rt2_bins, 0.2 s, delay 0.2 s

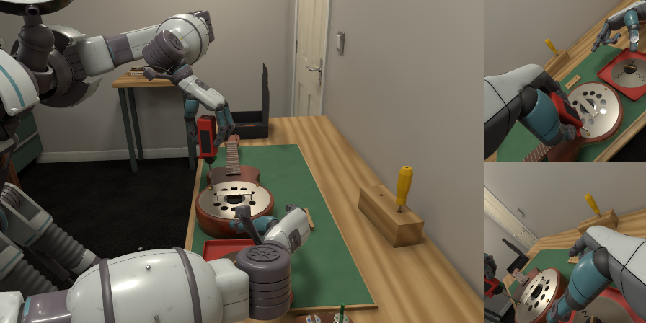R 672 -245 151, -40 85 -34, 91 42 0, 80, tips 21 -11 152, 21 126 154, 9 54 93. L 532 5 234, -1 -1 -100, -98 21 1, 36, tips 21 -26 153, 30 -82 155, 6 -83 154. Base. Camera 641 -881 585, -2 90 -43, 100 1 -2

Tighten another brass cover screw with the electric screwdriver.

0 128 128 128 128 128 128 84 128 128 128 128 128 128 128 128 128 128 128 128 128 128 128 210 129 128 128 128 128 128 128 128 128 128 128 128
